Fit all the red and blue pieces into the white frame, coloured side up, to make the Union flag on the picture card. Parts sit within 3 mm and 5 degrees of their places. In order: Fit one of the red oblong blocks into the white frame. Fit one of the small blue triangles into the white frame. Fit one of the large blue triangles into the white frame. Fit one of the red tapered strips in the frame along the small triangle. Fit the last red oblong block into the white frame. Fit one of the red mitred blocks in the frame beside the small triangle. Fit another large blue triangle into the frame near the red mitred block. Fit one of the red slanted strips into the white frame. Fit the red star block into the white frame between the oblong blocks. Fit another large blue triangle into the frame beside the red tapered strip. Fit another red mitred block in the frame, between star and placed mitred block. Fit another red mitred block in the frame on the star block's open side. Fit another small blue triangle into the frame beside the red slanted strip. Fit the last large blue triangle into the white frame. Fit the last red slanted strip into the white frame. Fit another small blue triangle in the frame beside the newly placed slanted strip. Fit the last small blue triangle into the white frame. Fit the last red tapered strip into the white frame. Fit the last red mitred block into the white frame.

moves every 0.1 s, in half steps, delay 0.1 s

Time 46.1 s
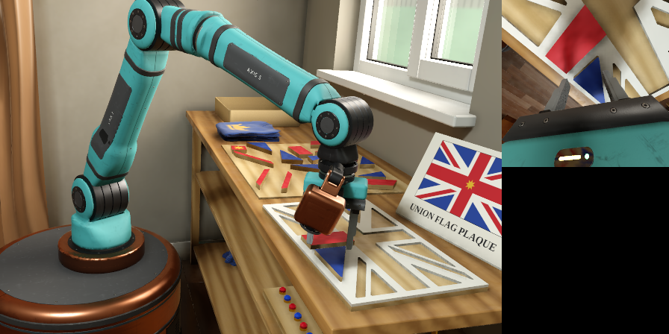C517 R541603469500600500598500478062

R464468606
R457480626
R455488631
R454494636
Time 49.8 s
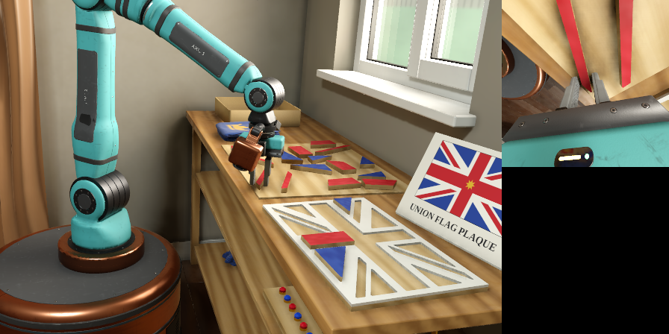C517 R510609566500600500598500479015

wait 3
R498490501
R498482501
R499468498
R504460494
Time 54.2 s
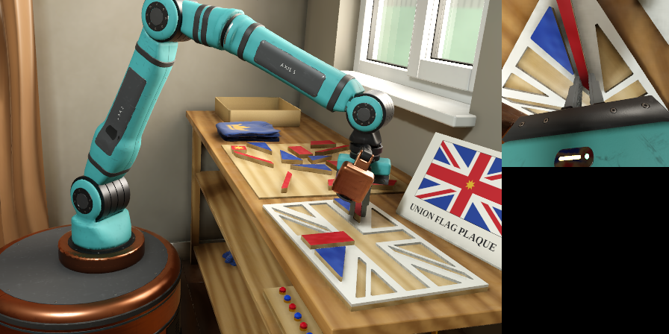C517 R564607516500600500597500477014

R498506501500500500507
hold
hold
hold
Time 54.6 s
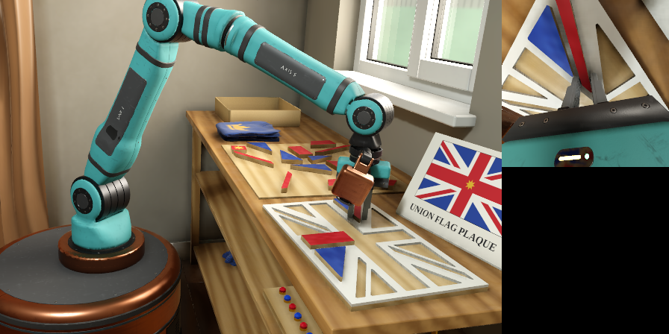C517 R564608516500600500597500477021

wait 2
R496490502
R496482502
R497470503
R498460510
R494454528500496500500
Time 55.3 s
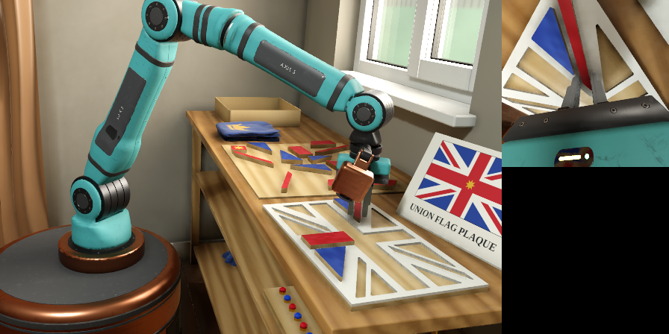C517 R564606516500600500597500477021

R489452552500492500538
R485458584500488500500
R482468607500486500500
R478482626502484499500
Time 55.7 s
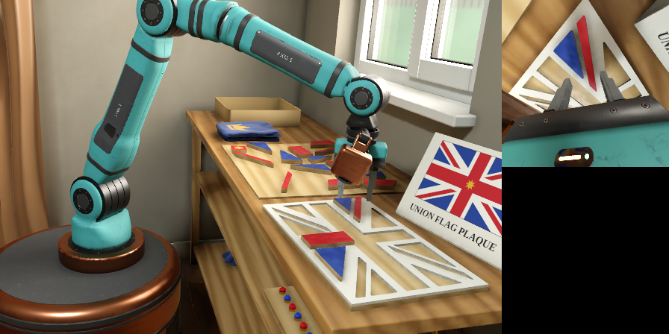C517 R563599525500600500598500481059

R477490633502484499500
R477494637502484499500
R477496637500486500500
R477496637500486500500
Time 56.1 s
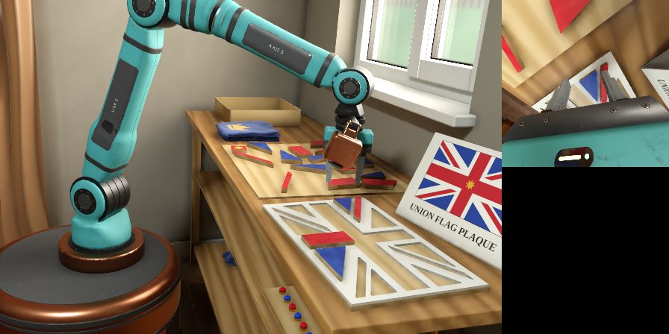C517 R560598544500600500599500489059

R477498637500484500500
R477498637502484499500
R477496637502484499500
R477496637502486499500
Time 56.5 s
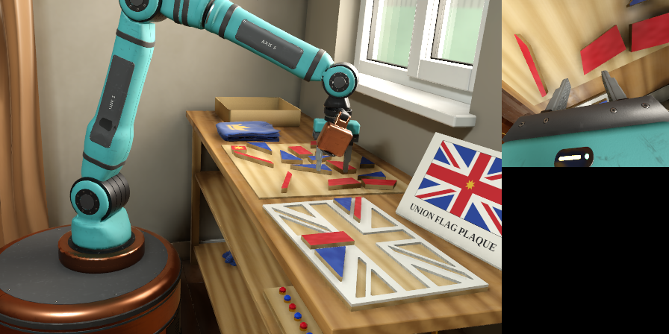C517 R557598570500600499600500499059

R479496637502484499500
R479498638502484499500
R479498638502484499500
R477498639503486501500
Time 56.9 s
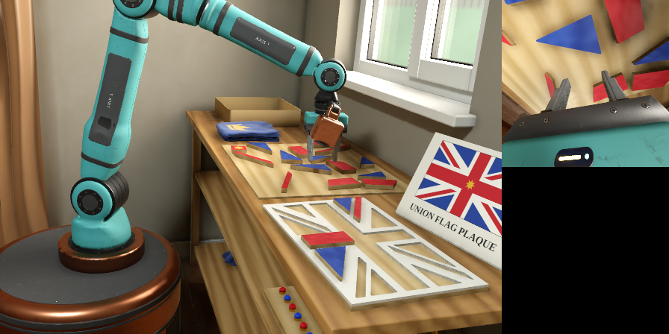C517 R554598593500600499600500508059

R477496637501486502500
R477496637501486502500
R477496637502484499500
R479500637502484499500
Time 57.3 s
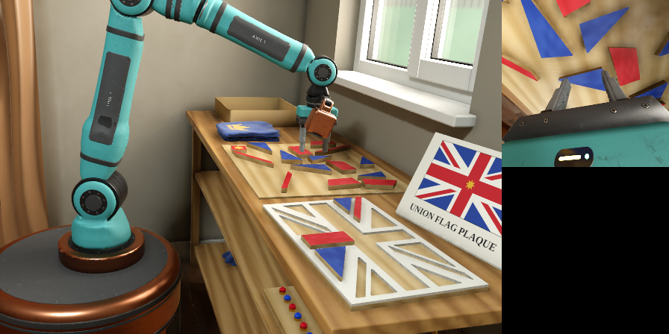C517 R550598615500600499599501516059

R478502635502484499500
R480508625502484499500
R482512613502486499500
R484516591502486499500
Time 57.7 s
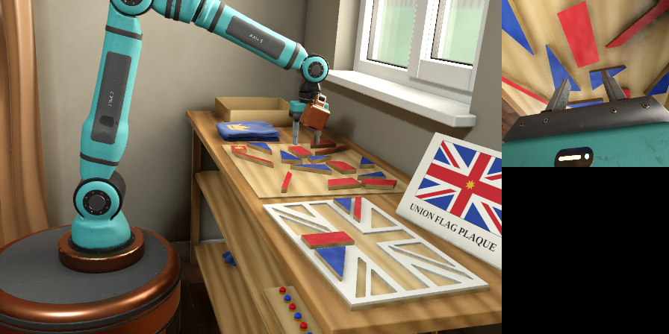C517 R547599637500600499597500525059

R489518572503488501500
R491518547
R494518528500494500500
R495514515500498500500
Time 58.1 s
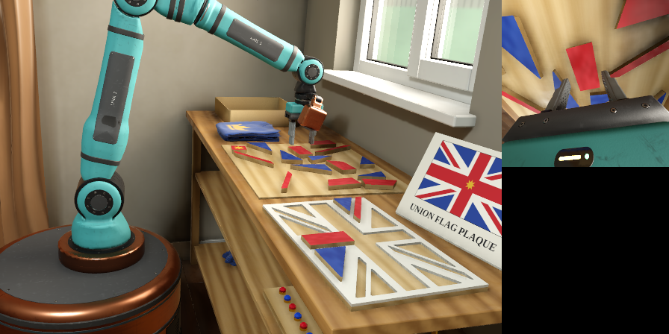C517 R546601648500600500595500531059

R496510506
hold
hold
hold
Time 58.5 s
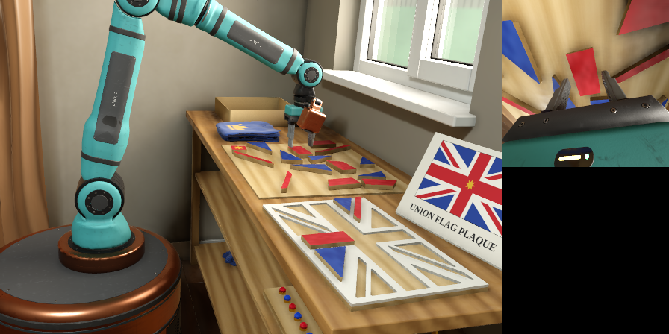C517 R545604650500600500595500532059

hold
R498506501
R498514501
R498520501
R498520501
R497516499
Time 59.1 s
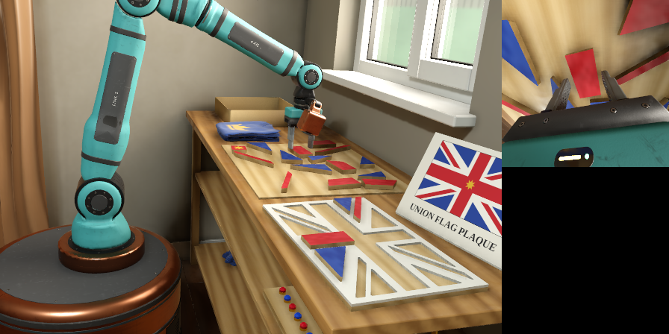C517 R545606650500600500595500532059

R497512499
hold
hold
R498498501
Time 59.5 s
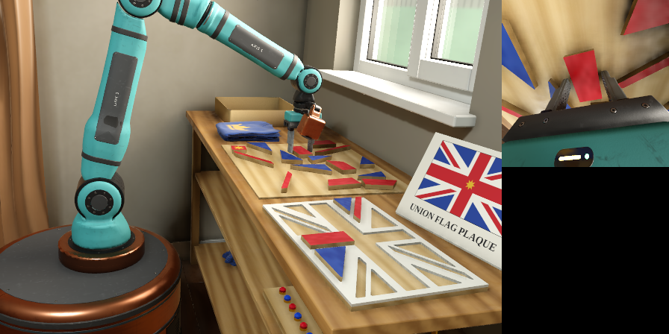C517 R545609650500600500595500532059

R498498501500500500460
R498498501500500500460
R498498501500500500460
R498496501500500500490
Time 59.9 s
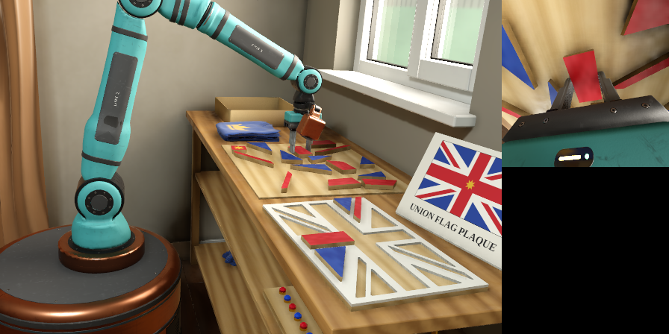C517 R545609650499600500595501532046

R498496501499500498490
R498496501499500498490
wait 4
R497490499
R497482499
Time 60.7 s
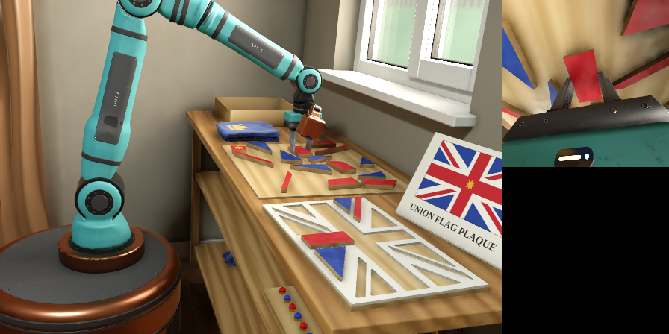C517 R545609650500600500595500532046

R498470496
R501460491500504500500
R504452472500512500500
R509452449500520500500
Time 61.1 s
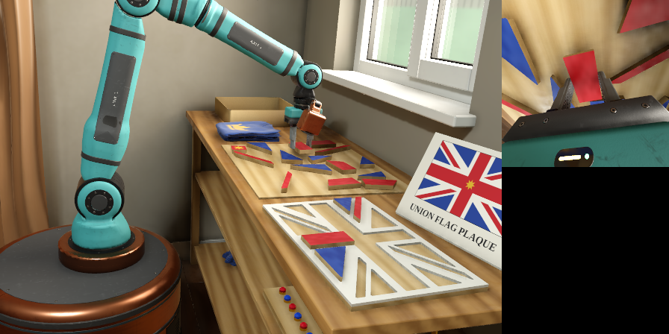C517 R546604649500600500595500531046

R516458418500528500500
R521468394500534500500
R524480375500536500500
R525490366500536500500
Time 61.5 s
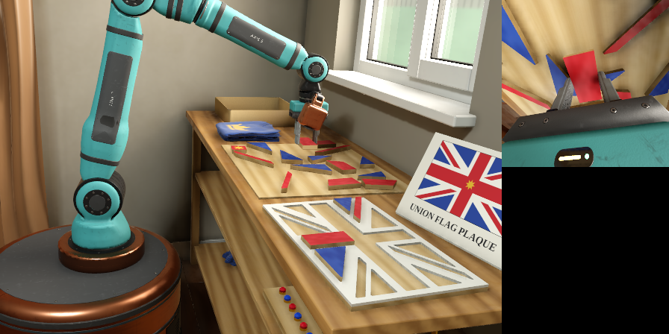C517 R548598635500600500599500515046

R526496364498536501500
R526498364498536501500
R528498363498536501500
R526496364497538499500
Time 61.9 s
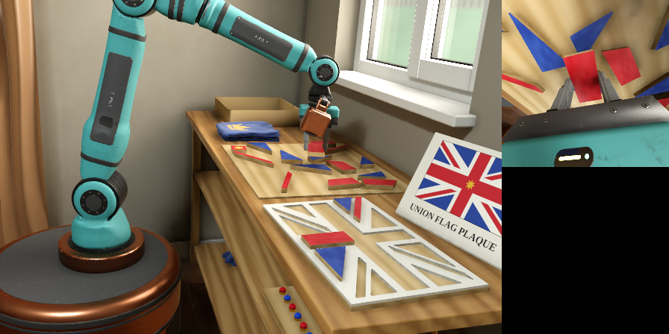C517 R552598616500600501600500497046

R528496363497538499500
R526496364497538499500
R527498361498536501500
R527498361500536500500
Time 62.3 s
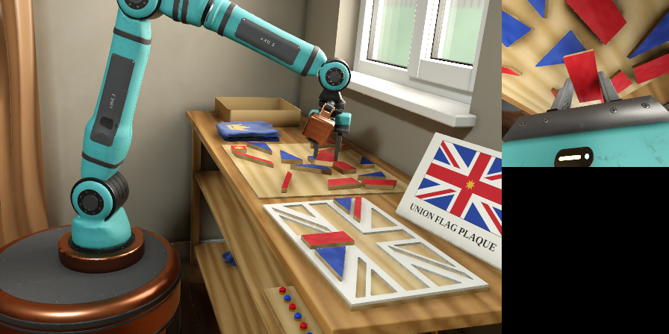C517 R557597590500600500596500473046

R528498363500536500500
R528498363497538499500
R526498364497536499500
R526498364497536499500
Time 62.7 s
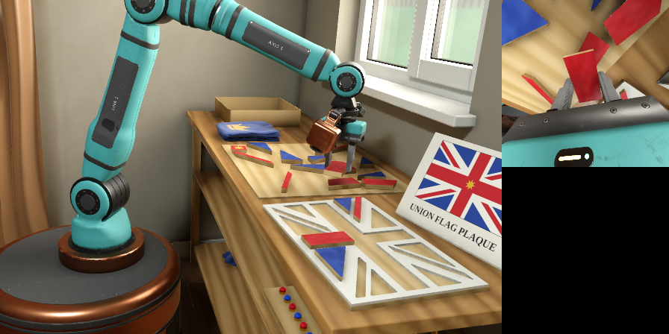C517 R562597568500600501589501453046

R526498364498536501500
R526498364498538501500
R528498363498538501500
R526496364499536498500
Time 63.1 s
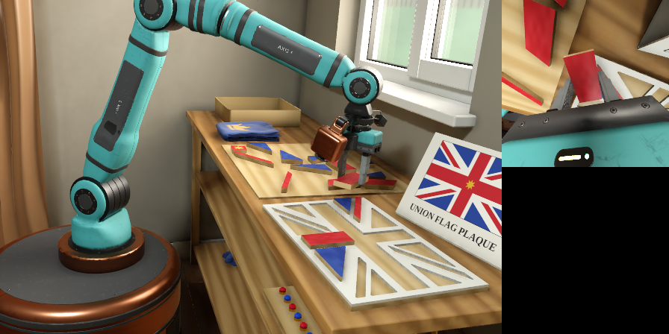C517 R566598548499600500579501438046

R526496364499536498500
R526498364499536498500
R526500364498538501500
R526504368498536501500
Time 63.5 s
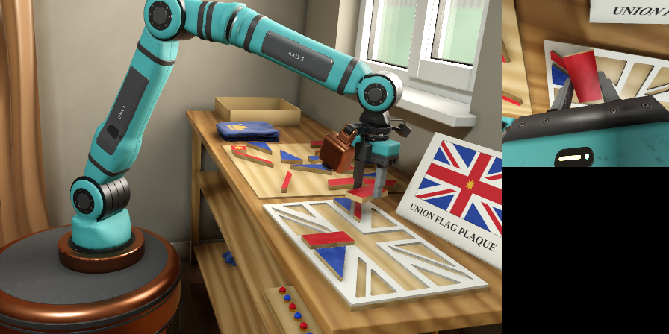C517 R571598522500600501562500421046

R523506378500536500500
R521510389499536498500
R517512411499532498500
R512516430497528499500
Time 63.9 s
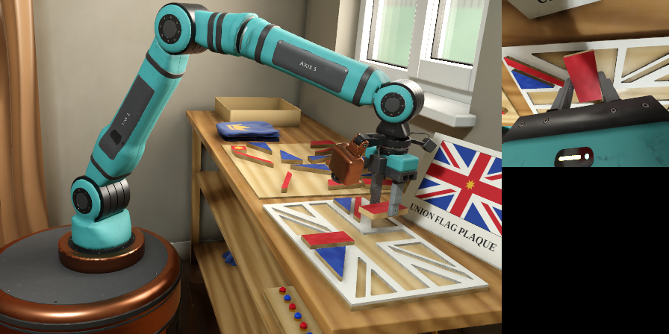C517 R575599502500600501544501410046

R507516454498520501500
R504514472500514500500
R501512487
hold
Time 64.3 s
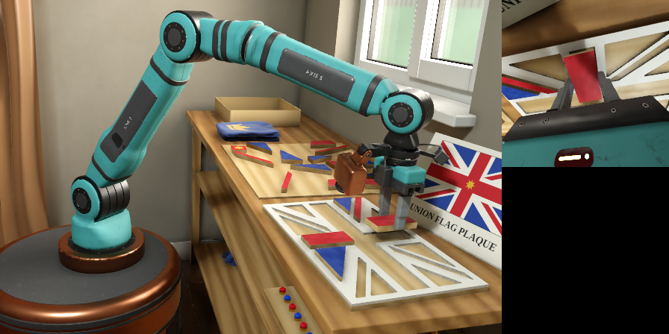C517 R577602494500600500533500406046

R497500499
hold
hold
R498498501
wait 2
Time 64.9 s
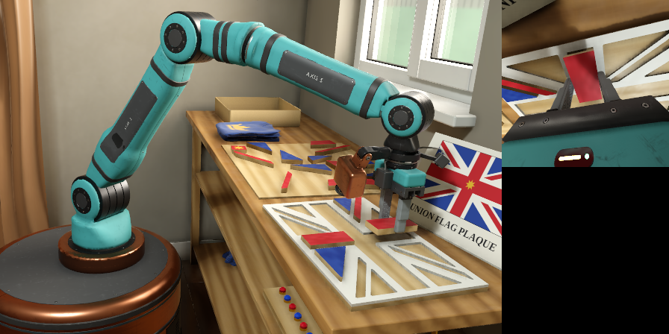C517 R577603494500600500533500405046

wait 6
R496496502
R496494502
hold
hold
hold
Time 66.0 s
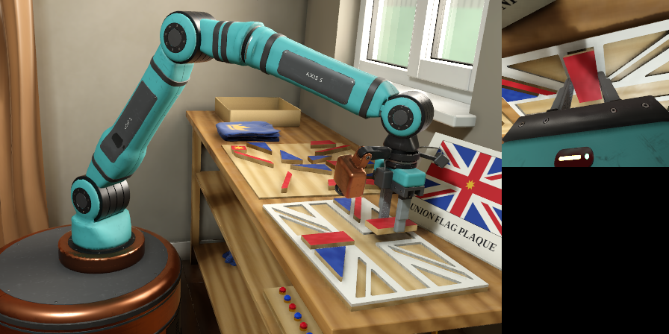C517 R577603494500600500533500405046

R498500501500502500500
R498506501500506500500
R498512501
R498514501
R496514502
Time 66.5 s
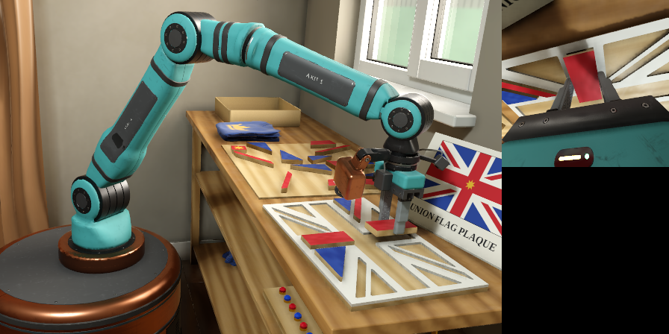C517 R577605494500600500530500405046

R496512502
R496510502
R497508499499500498510
R497504499499500498507
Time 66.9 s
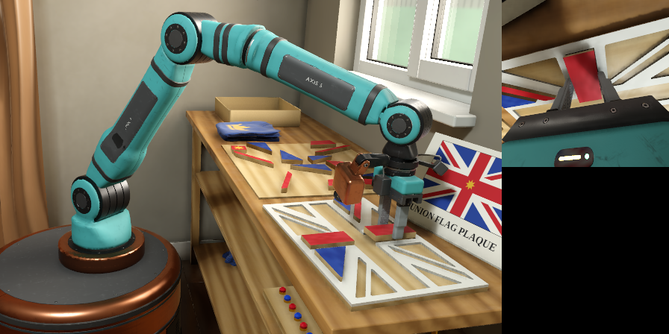C517 R577607494500600500530501405050

hold
R498498501
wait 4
R498490501
R498482501
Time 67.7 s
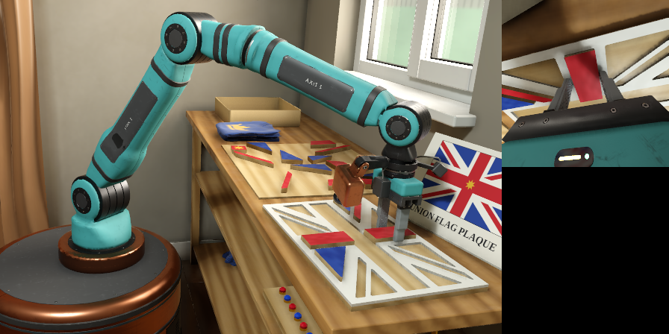C517 R577608494500600500530500405053

R497470503
R497460508
R494454528
R490454554500498500506
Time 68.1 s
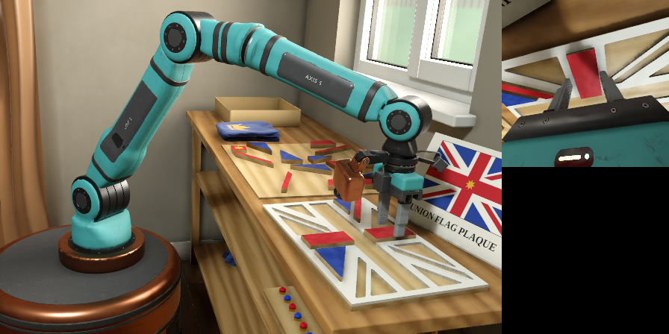C517 R577605495500600500530500405053

R485460589
R481468612
R478480630500498500500
R477488639
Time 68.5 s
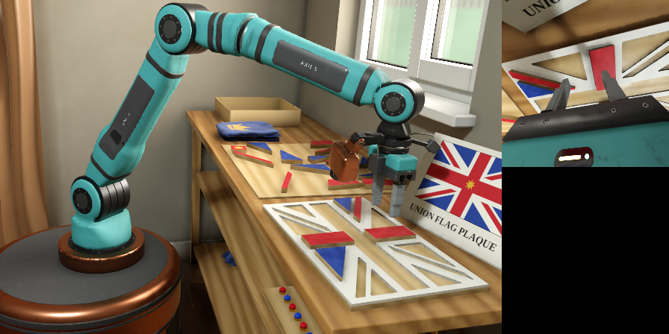C517 R575598507500600500531500405059

R477494644
R477496644500498500500
R475496644
R475498644503496501500
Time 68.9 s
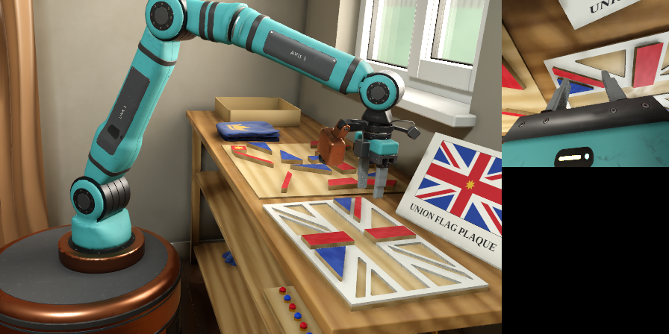C517 R572597530500600499532499405059

R477500644
R477504639503496501500
R478508630
R479512617500498500500
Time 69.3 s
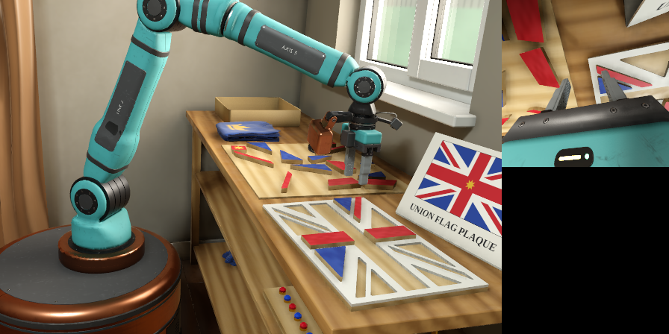C517 R569598553500600500533500406059

R483516596
R487518574502498499500
R492520549502498499500
R495516530
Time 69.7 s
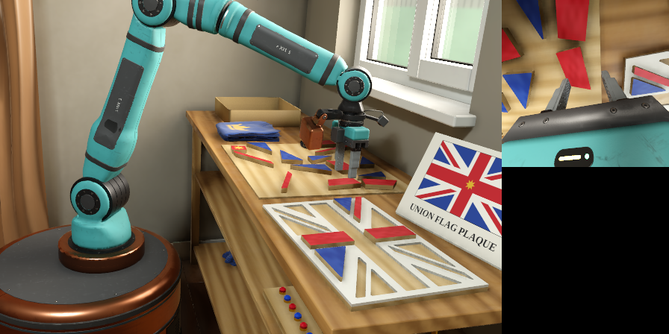C517 R566600571500600499534500406059

R495514515
R497510508
hold
hold
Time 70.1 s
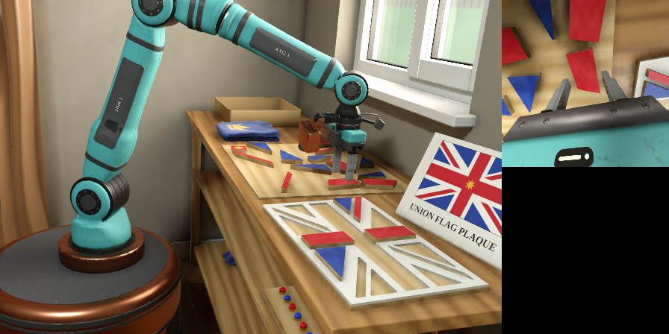C517 R566604575500600500535500406059

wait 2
R498504501
R498514501
R498520501
R497520499
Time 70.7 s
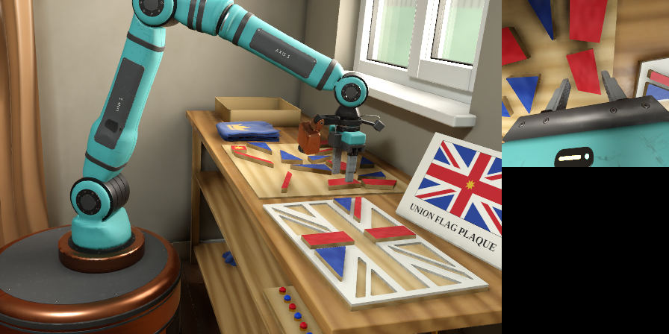C517 R566604575500600500535500406059

R497516499
R496512500
hold
hold
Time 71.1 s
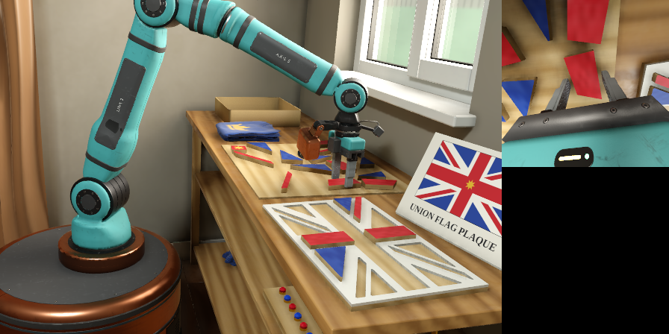C517 R566608575500600500535500406059

R498498501
R498498501500500500460
R498498501500500500460
R498496501500500500460
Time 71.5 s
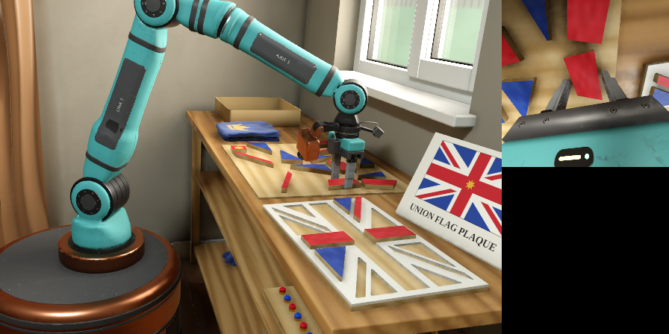C517 R566609575500600500535500406055

R498496501500500500490
R498496501500500500490
R498498501500500500490
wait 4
R497490499
R497480499
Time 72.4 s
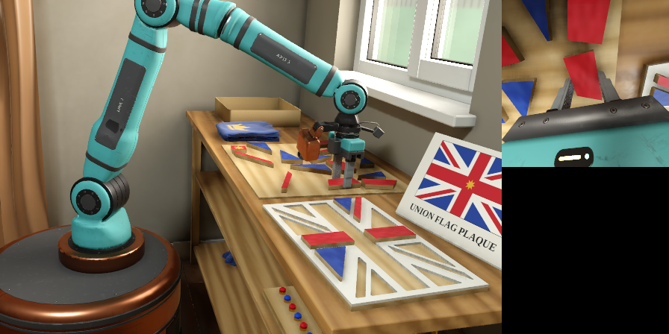C517 R566609575500600500535500406046

R497468497500498500500
R495458493500492500500
R490450480500476500500
R485448463499458498500
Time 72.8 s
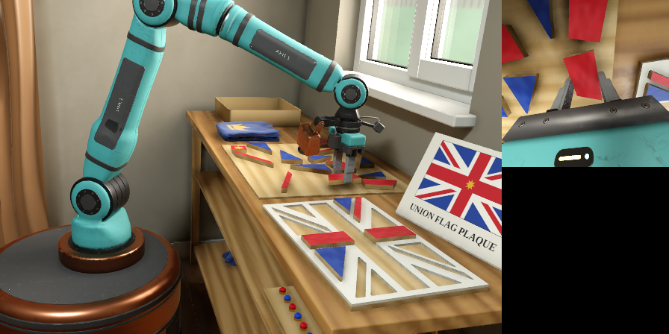C517 R566604574500600500537500407046

R477456438499440498500
R468466418500430500500
R465480404500426500500
R462488399500424500500
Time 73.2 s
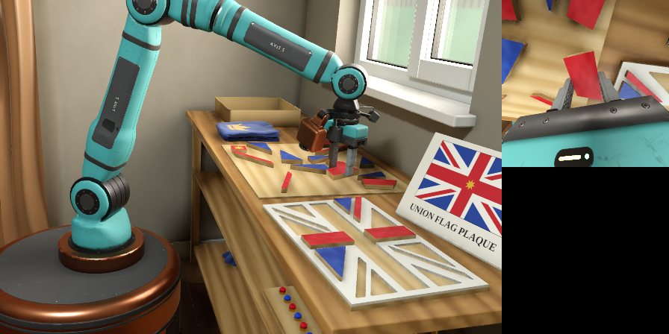C517 R562598564500600500566500425046

R462494397497424499500
R462496397497422499500
R460500398497424499500
R461502399498424501500
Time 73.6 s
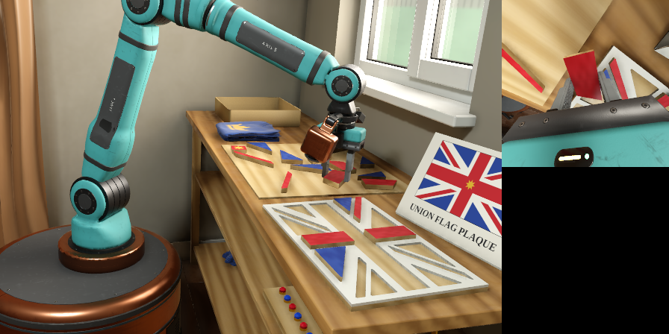C517 R557597549500600500589500455046

R463506405500424500500
R467510416500424500500
R474514431500432500500
R478516446497442499500
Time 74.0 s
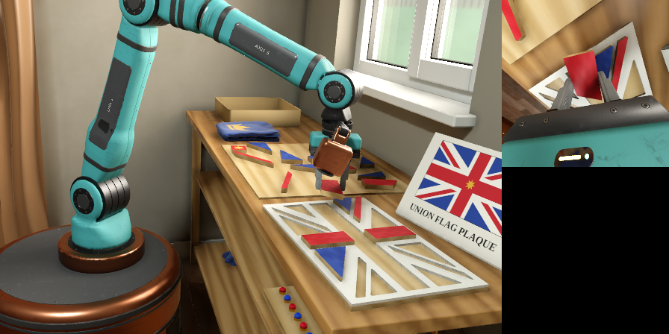C517 R550599532500600501600500503046

R485516465497458499500
R489514479499472498500
R495510489500484500500
R496506495
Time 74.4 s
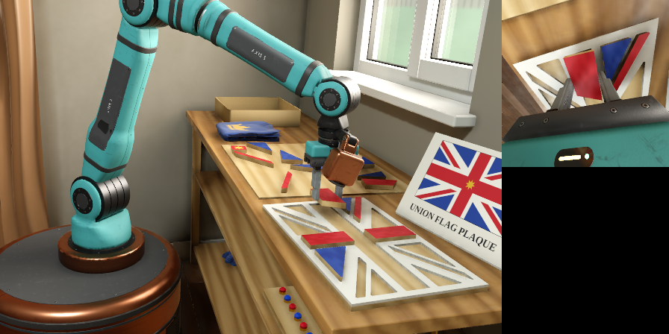C517 R548602526500600500596500527046

R497502499
hold
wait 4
R500504500500498500500
R500510500500496500500
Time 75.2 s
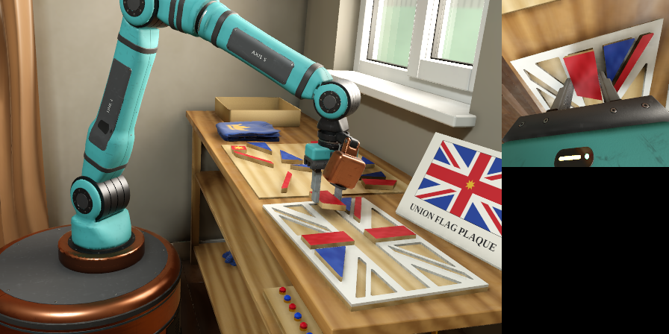C517 R548603525500600500596500529046

R500516500
R497516499
R497516499
R497514499
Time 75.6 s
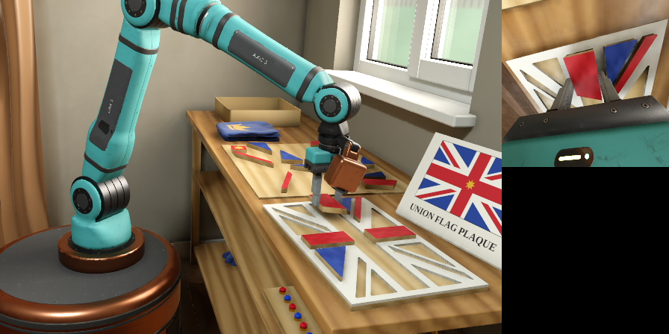C517 R548605525499600500595500530046

R498512501
R498508501499500498510
R498504501499500498507
hold
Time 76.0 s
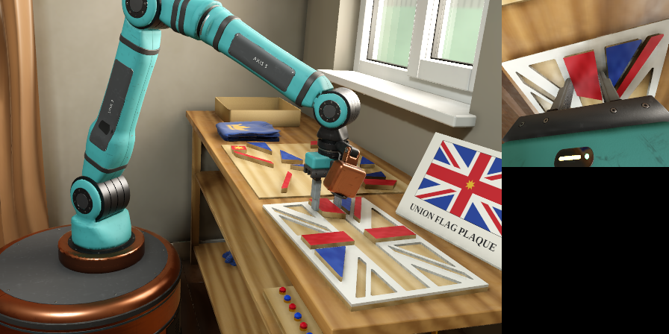C517 R548608525500600500595500530052

hold
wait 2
R498490501
R498482501
R497470503
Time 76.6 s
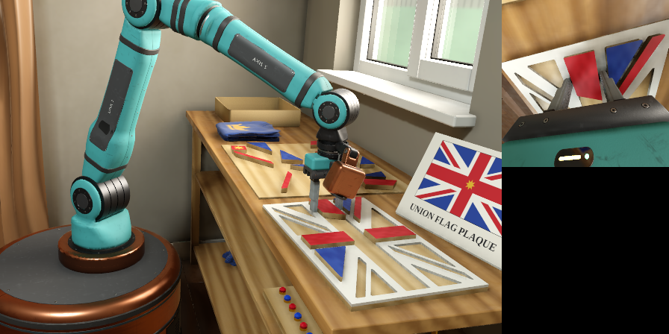C517 R548608525500600500595500530053

R496462510500498500500
R494456528
R491454551500496500516
R487460583500494500500
